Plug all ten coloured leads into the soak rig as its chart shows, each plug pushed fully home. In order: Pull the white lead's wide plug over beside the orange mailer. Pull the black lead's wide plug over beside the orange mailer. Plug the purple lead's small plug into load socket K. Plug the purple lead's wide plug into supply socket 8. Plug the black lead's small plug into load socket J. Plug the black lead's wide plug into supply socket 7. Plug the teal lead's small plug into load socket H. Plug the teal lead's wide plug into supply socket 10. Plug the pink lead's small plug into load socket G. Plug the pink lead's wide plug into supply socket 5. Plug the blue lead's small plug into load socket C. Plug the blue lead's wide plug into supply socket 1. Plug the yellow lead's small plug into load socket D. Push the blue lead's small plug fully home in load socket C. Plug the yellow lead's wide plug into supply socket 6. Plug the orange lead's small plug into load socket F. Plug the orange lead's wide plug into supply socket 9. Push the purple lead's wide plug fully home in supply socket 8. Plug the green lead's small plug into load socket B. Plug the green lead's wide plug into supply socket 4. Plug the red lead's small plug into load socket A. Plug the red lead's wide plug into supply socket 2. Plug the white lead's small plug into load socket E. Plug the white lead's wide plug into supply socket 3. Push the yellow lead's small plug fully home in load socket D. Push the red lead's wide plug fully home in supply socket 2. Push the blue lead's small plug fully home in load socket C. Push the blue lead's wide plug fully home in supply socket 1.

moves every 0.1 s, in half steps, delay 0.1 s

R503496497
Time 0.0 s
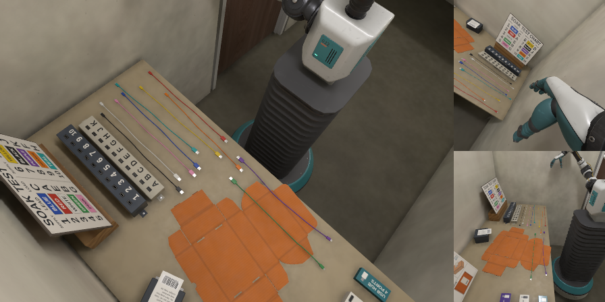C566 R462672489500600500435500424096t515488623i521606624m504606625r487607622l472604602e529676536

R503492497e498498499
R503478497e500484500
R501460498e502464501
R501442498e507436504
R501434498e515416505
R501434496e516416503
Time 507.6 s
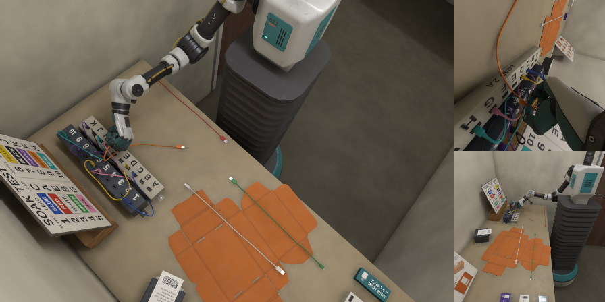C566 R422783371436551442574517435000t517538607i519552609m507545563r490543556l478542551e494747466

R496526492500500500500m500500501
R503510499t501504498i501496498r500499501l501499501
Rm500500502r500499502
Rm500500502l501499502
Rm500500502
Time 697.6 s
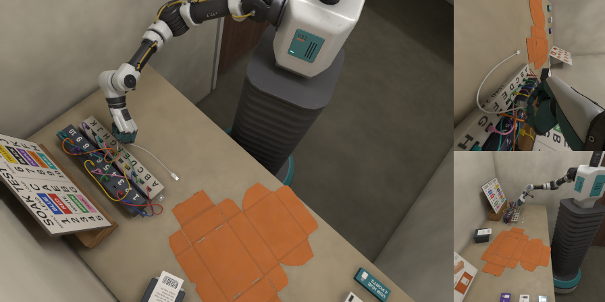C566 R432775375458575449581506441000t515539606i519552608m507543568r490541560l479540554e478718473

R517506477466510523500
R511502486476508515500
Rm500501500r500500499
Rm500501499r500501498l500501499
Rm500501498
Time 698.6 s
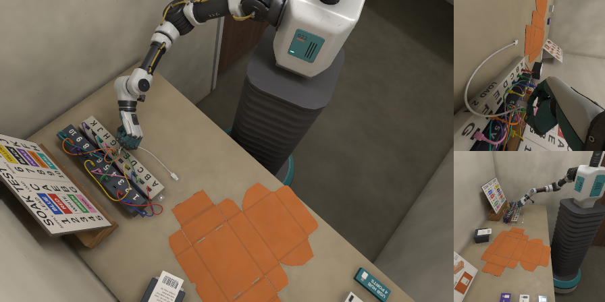C566 R434776370446558439577504436000t515539606i519552608m507544565r490542558l478541552e482722478

R491508487492506502500
R482518477485514502500
R475530468478518500500
R477532469481518500500
R482536472484516499500
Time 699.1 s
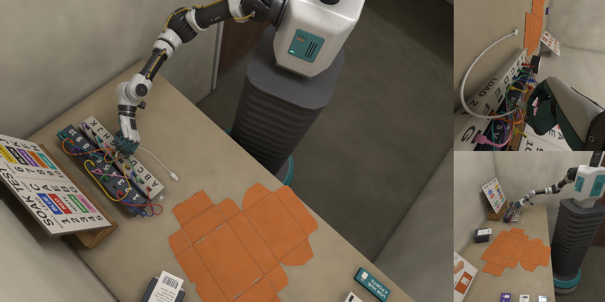C566 R430780366441552438571497430000t515539606i519552608m507544565r490542558l478541552e485727474

R490538479488510500500
R494534484491506499500
R498526489
R500514493497500501500
hold
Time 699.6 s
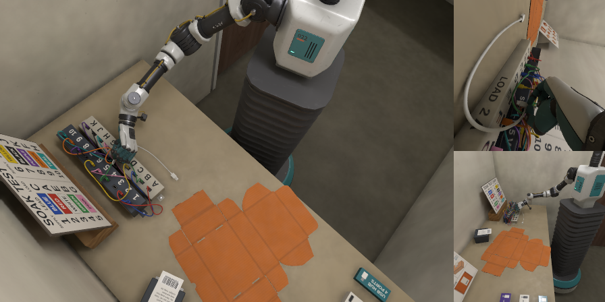C566 R427788362437548438566491426000t515539606i519552608m507544565r490542558l478541552e489734465

hold
hold
R503496499
hold
R503498499499502502500
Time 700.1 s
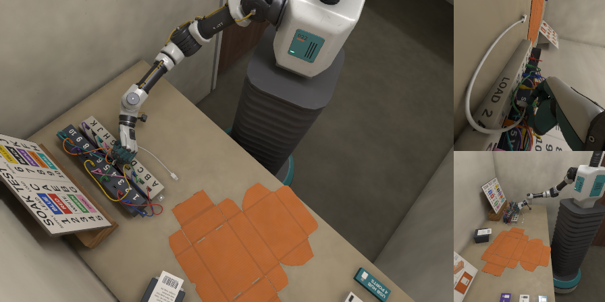C566 R427789362438547438567491426000t515539606i519552608m507544565r490542558l478541552e489734464

R503500499500506504500
R504504498499508509500
R505504496498508511500
R505504496497506508500
hold
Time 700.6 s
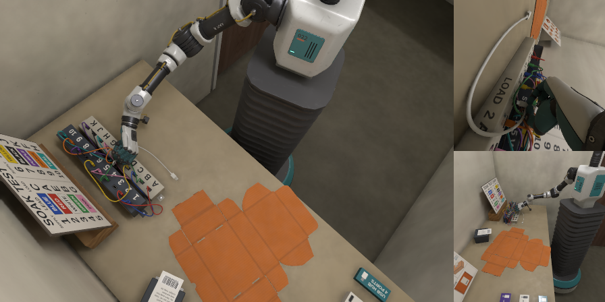C566 R427789362432543440564493423000t515539606i519552608m507544565r490542558l478541552e491735464

Rm500500501l500500501
R503498499502500501500m500500502r500500501
Rr500499502l500499502
R503498499m500500502
hold
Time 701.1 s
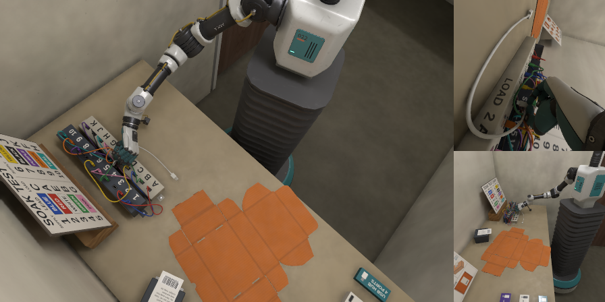C566 R427790362432543441563494423000t515539606i519552608m507544566r490542559l478540554e491736464

R502500501m500500502l501500501
R502504501498494499500r500500501
R502504501494490498500
R502502501493490500500
R503500499493494503500
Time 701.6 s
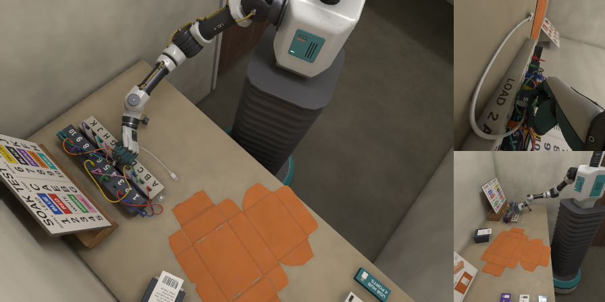C566 R427790362434542437566491425000t515539606i519552608m507544568r490541561l479540555e490735463

R503500499
hold
hold
R504480505
R504462512
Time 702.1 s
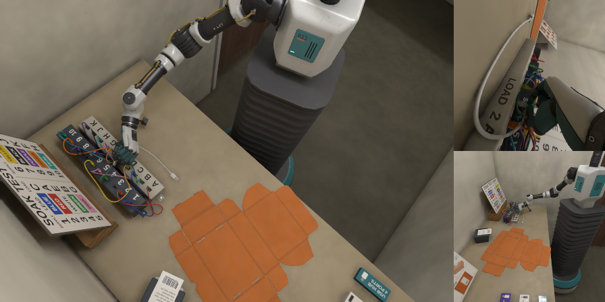C566 R427790362435540435567490426000t515539606i519552608m507544568r490541561l479540555e489735463

R506450525507498497500
R509450534513498491500m500500499r500500499l500500499
R513454539516496486500t503504498m500500498
R517460537517496485500
R523466531520496484500
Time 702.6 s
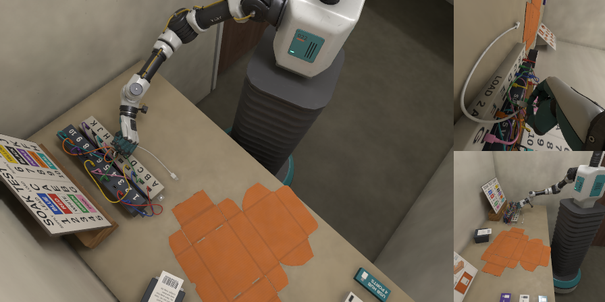C566 R429781369439548438568492427000t515539606i519552608m507544567r490541560l479540554e486728474

R527472529523494482500
R527484529527494479500
R522496533531492474500
R515506536533494474500
R509510539533494474500
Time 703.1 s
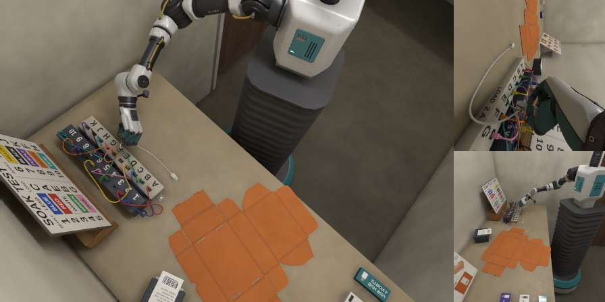C566 R434779377452570447571495429000t515538606i519552608m507544566r490541560l479540554e480717481

R505512541534494477500
R503512544533494474500
R505510548533494474500
R506506551533494474500
R510504556533494474500i501496498r499500499
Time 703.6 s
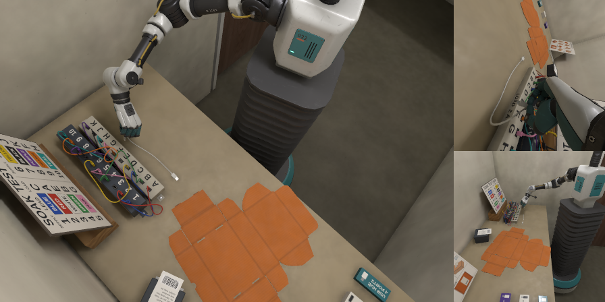C566 R436783388470589466573499432000t515538606i519552608m507544566r490541560l479540554e477714479

R512504560533496474500i501496497
R519508564533496474500i501496498r500501499l500501499
R524514567533496474500i501496497
R535528572532496475500t503505498m500500499r500501499
R544544576529496476500
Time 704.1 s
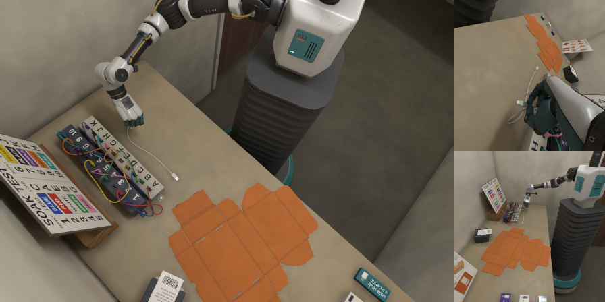C566 R440786404491599490576501435000t515539606i520552608m507544566r490542559l478541553e476713476

R555562573525496480500
R560570569520496484500t502503499i500496498
R558566565516496489500m500500501
R555558566513498491500r500499501
R547542563l501499501
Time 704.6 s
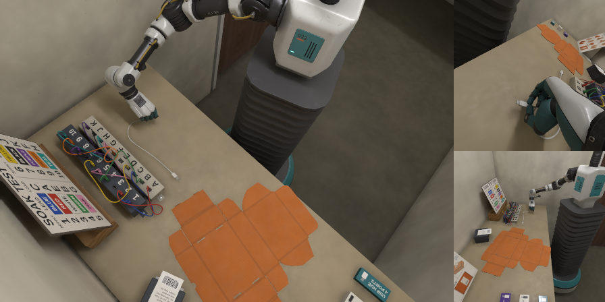C566 R452801421504600507578501438000t515539607i519552609m507544566r490542558l478541553e480719479

R541530559504500498500
R531516548
R526510538
R515504521
hold
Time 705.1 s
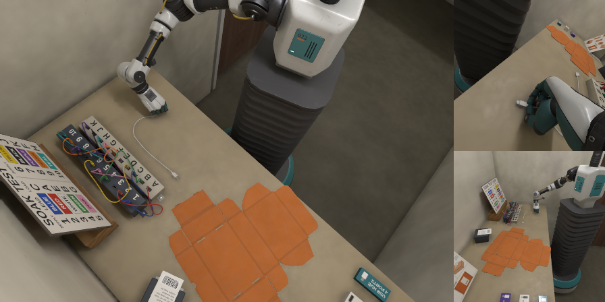C566 R460807433506599510578501438000t515538607i519552609m507544566r490541559l479540554e482715487

R503496499
hold
hold
hold
hold
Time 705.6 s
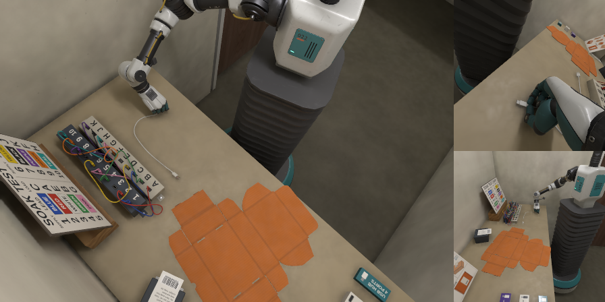C566 R461807433506599510578501438000t515538607i519552609m507544566r490541559l479540554e482714488

hold
R501498498
hold
hold
Rt503504498
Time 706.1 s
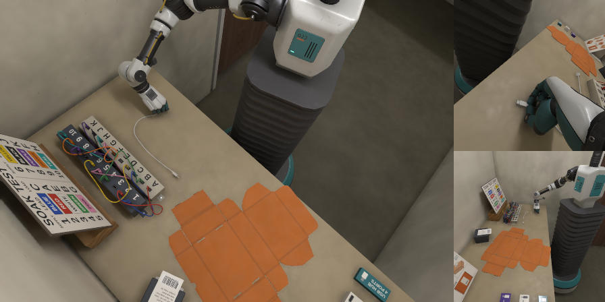C566 R461807433506599510578501438000t515538607i519552609m507544566r490541559l479540554e482714488

hold
hold
hold
hold
hold
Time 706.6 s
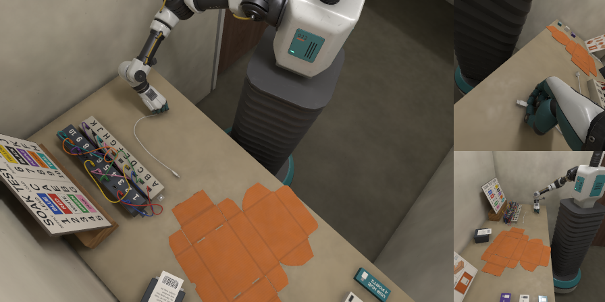C566 R461807433506599510578501438000t515538606i519552609m507544566r490541559l479540554e482714488

hold
hold
hold
hold
hold
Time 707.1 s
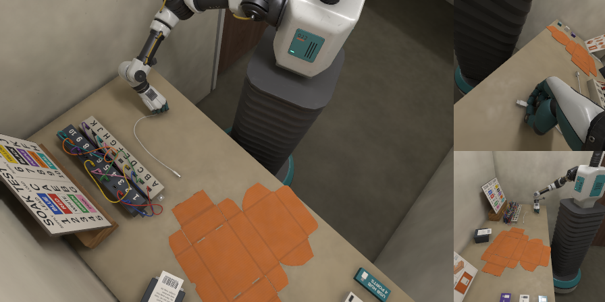C566 R461807433506599510578501438000t515538606i519552609m507544566r490541559l479540554e482714488

hold
hold
R500496500t503503499i501497498m500500501
R500492500501500498500t502501499i500501498m500500502r500500502l500500502
R501488498t502497500i499506499m499500505l501498503
R502484497t502495500i499508499m499500506r500497504l501498503
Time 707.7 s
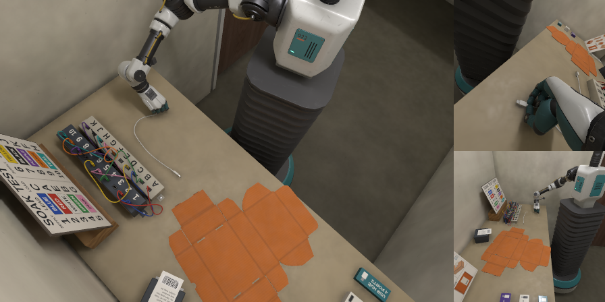C566 R460807434507599510578501438000t516538606i519553608m507544568r490541560l479540555e482714488

R503480499i499507500m500500502r500498504l500499503
R502476501501500498500m500500502
R500476500509496494500m500500502
R500480500517492485500r500501501l500501501
R498482499525490480500r500501501
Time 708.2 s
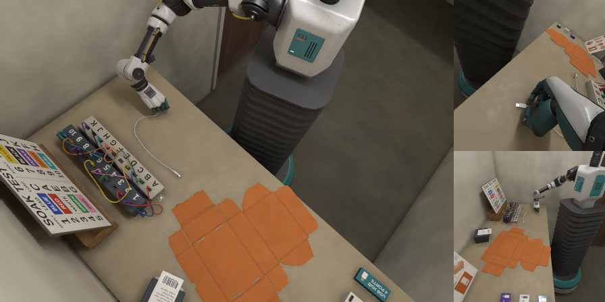C566 R460803434509599513579501439003t518534606i518561608m506544573r490539565l479539558e480710488

R500484500525490480500
R501488498517492487500
hold
hold
R502496501
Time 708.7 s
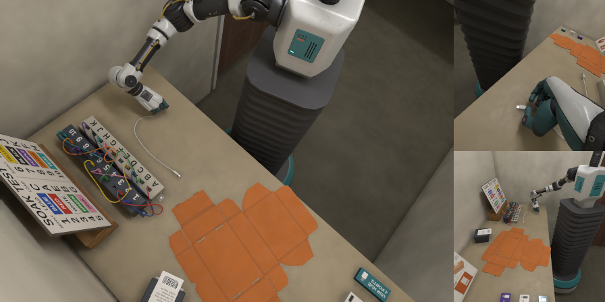C566 R460800434519595527583500444004t518533606i518561608m506544574r490540566l479539559e482720480

hold
hold
hold
R500504496500488500500
R501514491500476500500
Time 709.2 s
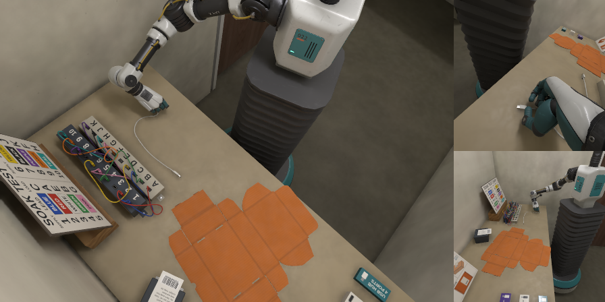C566 R460800435518595527583500444004t518533606i518561608m506544574r490540566l479539559e482720480

R503520488500468500500
R503520488502470501500
R503518492502478501500
R503516495
R503512499
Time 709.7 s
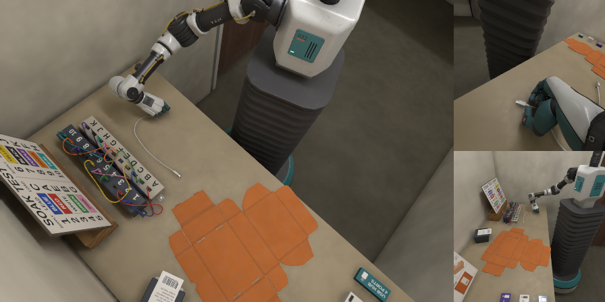C566 R460805433513595530593500462004t518533606i518561608m506544574r490540566l479539559e486729471

R503510499
R503508499
R501506498
R503506499
Ri500500501
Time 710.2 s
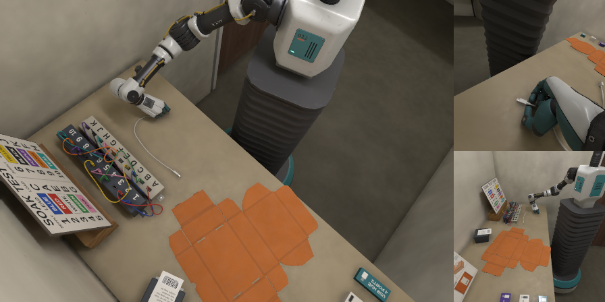C566 R460808433512594530593500463003t518534606i518561607m506544574r490540566l479539559e487731468

Rt499504501i500496501
hold
Ri500496501
Ri500496501
Ri500496501
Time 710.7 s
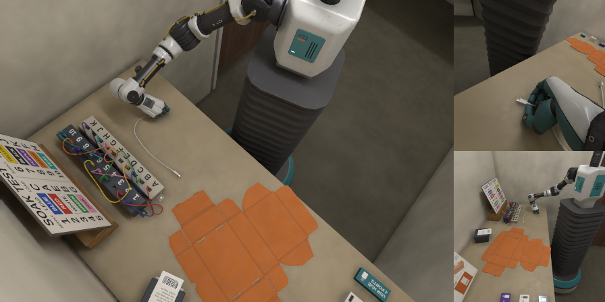C566 R460808433512595530593500463000t519537606i519557607m506544574r490540566l479539559e487732468

Rt499501501i500496501
Rt499497501i500498501
Rt499500499i500498499
Rt500503498i501496498m500500498r500501498l500500498
Rt500506497i501495497m500500497r500500497l501500497
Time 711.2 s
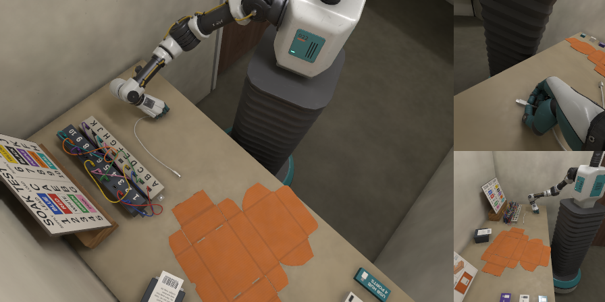C566 R460808433512595530593500463000t519537605i519553607m506544574r490540566l479539559e487732468

R502500501i501495498m500500497
R502494501m500500497r500500497l501501498
R503486499m500500497r500500497l501501498
R504478500
R503468499t499503499i500497499m500500497r500500497l500500498
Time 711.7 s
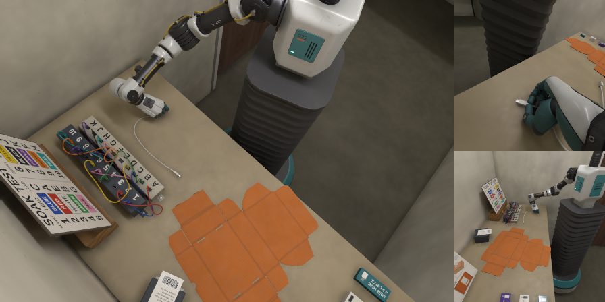C566 R460807433512594530593500463000t519538605i519553607m506544569r490540561l479540555e487731469

R503460499t499502500i500498500m500500497l500500498
R502450501r500501498
R503444499
R502446501t500503499
R501454498m500500501r499501500l500500501
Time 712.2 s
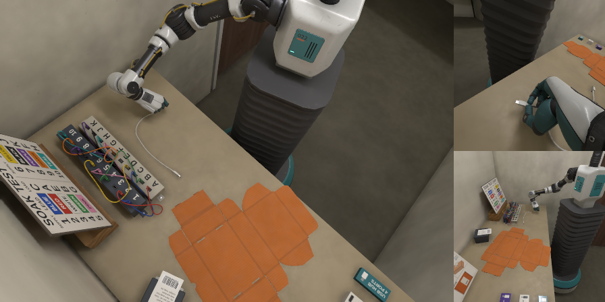C566 R460797433512595530593500463000t518537606i519553608m506544566r490541559l479540553e483725475

R501470498i500497498
hold
R503494499i501497499
hold
hold
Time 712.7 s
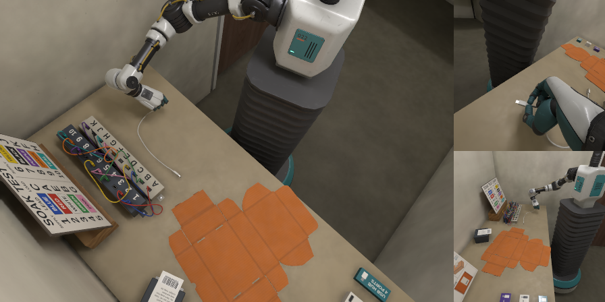C566 R460792433512594530593500463000t518538606i519553608m506544567r490542559l478540554e481720478

R494486472494502506500
R484474443485504512500
R477460414477506518500
R475456406473508521500
R473454400468508520500
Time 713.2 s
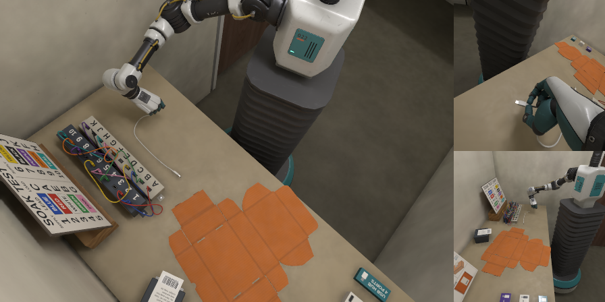C566 R457788422505598521592503460000t518538606i520553608m506544567r490542559l478540554e479718477

R473458397465508521500
R475468401462508519500t500504498i500496498
R475480408461510520500t500505498m500500499l500500499
R476490418461510520500i500495497m500501498r500501498l500501498
R476496423461508520500t501506497i501495497
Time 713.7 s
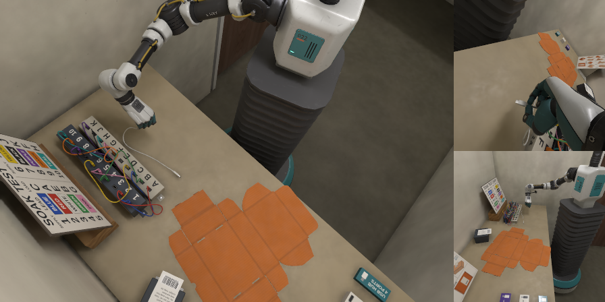C566 R449781398490599493588505452000t518538606i519552608m506544566r490542559l478540553e477717473

R476500430461508520500m500501498
R473504435462510523500
R471502441463510524500t500507496i501494496
R470500443465510525500m500500499r500501499
R468494446465510525500l500500499
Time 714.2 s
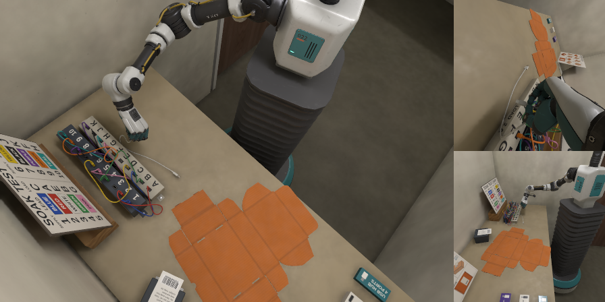C566 R442781381472590466583504445000t517538606i519552608m506545564r490542557l478541552e479721472

R467492448466512528500t501507497
R460494451466512528500i501494497
R456502453469512526500
R456522460478508519500
R465540466490506512500
